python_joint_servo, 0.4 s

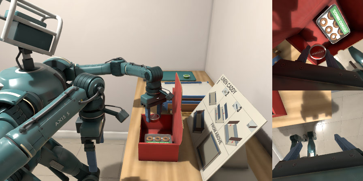R joints 113 73 -86 124 111 -107 54, 331 -299 186, 0 0 -100, 0 -100 0, 110. L joints 92 12 -82 72 88 -99 3, 525 29 103, 2 2 -100, -83 -55 -3, 51. Torso joints 279. Base. Camera 450 -773 587, 0 92 -40, 100 -1 -2
right.servo_j([1.965, 1.274, -1.495, 2.163, 1.936, -1.873, 0.951])
right.gripper.move(0.110)
left.servo_j([1.606, 0.203, -1.437, 1.253, 1.534, -1.727, 0.061])
left.gripper.move(0.051)
torso.move(0.279)
base.move(0.000, 0.000, 0.000)

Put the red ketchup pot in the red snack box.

left.servo_j([1.483, 0.193, -1.485, 1.218, 1.438, -1.613, 0.030])
left.gripper.move(0.045)
